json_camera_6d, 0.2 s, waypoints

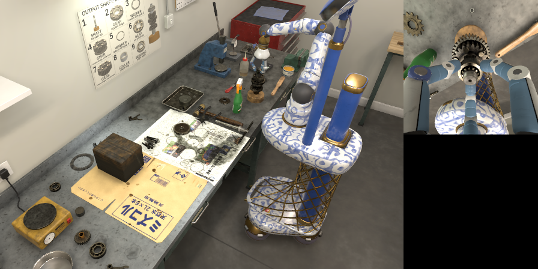R 358 -404 2028, -2 74 67, 99 9 -7, 34, tips 0 -26 146, 21 12 145, -22 13 145. Base. Camera 1248, 1 -75 -66
{"arm": {"position": [0.358, -0.404, 2.028], "rotation": [0.110, -0.668, 0.736, 0.994, 0.091, -0.066], "gripper": 0.034, "thumb": [0.000, -0.026, 0.146], "index": [0.021, 0.012, 0.145], "middle": [-0.022, 0.013, 0.145]}, "base": [0.000, 0.000, 0.000]}

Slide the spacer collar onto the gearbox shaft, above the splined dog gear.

{"arm": {"position": [0.358, -0.393, 2.037], "rotation": [0.109, -0.663, 0.741, 0.994, 0.087, -0.069], "gripper": 0.019, "thumb": [0.000, -0.015, 0.142], "index": [0.007, 0.004, 0.139], "middle": [-0.008, 0.005, 0.139]}, "base": [0.000, 0.000, 0.000]}
